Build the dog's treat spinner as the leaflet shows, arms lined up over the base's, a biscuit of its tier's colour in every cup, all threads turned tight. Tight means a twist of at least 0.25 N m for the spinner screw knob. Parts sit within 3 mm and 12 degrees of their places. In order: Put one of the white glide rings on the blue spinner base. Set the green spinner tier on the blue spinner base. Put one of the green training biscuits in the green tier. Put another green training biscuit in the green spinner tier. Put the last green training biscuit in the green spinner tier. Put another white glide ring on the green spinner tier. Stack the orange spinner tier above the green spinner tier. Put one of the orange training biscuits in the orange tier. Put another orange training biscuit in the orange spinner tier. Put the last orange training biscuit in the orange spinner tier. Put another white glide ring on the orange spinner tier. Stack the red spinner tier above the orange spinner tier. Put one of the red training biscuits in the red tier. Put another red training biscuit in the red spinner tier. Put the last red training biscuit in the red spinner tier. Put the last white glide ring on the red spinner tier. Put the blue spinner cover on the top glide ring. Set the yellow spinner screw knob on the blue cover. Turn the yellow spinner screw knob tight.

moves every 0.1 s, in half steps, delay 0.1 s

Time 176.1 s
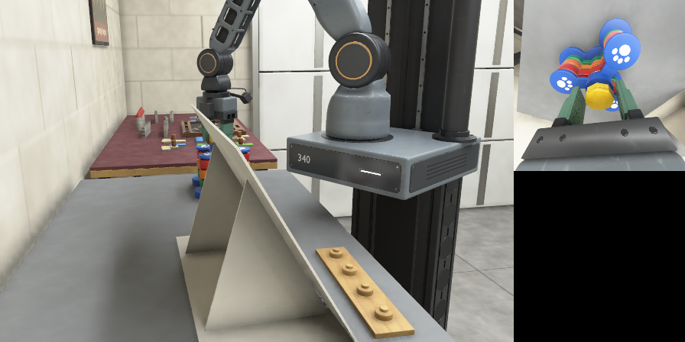C514 R474558548500600500584500446050e519438527

R500500500500390500500
R500500500500390500500
R500500500500390500500
R500500500500392500500
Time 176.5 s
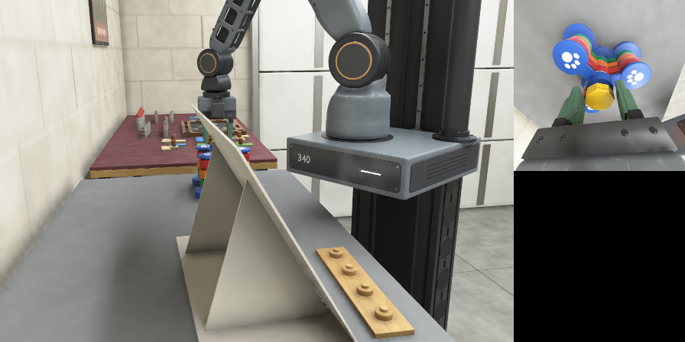C514 R474558548500600500597500523050e519438527

R500500500500392500500
R500500500500392500500
R500500500500390500500
R500500500500392500500
